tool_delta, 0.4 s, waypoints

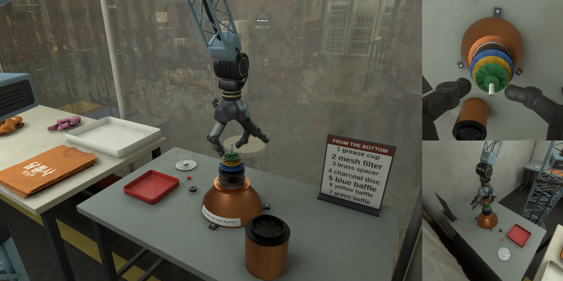R 55 447 901, 0 100 0, 86 0 51, 47, tips 0 -43 169, 30 124 157, 0 27 161, -30 123 159. Camera 693, -1 42 91, 100 3 0

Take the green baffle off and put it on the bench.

R501499506500500500484t500514488i500500500m500497499r500502499
